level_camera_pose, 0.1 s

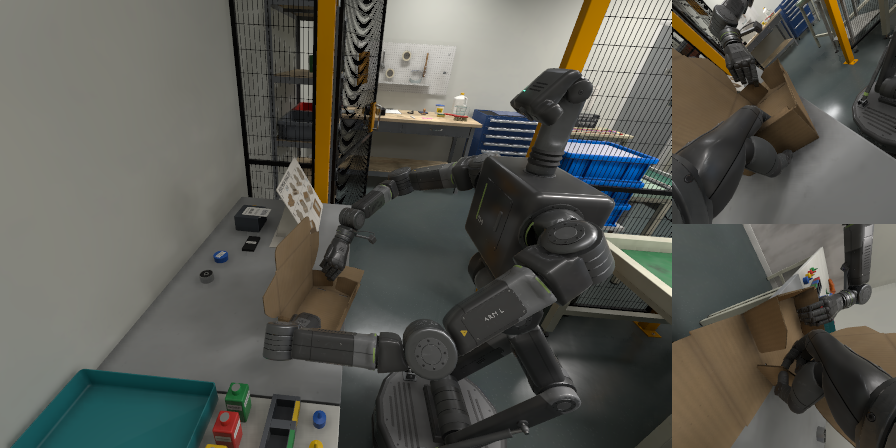R 5 675 810, -46 89 0, 0 0 -100, 0, tips 18 36 106, 19 50 108, 7 45 63, -10 43 56, -22 42 51. L -30 706 564, 7 98 20, -31 21 -93, 8, tips 14 -37 122, 19 -59 124, 5 -61 124, -11 -61 120, -26 -66 109. Base. Camera 1523, 3 49 87, 100 -5 0
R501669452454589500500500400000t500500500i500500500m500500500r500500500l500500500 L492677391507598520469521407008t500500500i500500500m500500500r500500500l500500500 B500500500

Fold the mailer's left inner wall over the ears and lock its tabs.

R501669452453588498503500400000t501515490i503488492m500499501l501499501 L498677391504599516478517404000t504471486i501518492m500507496r500506497l500503500
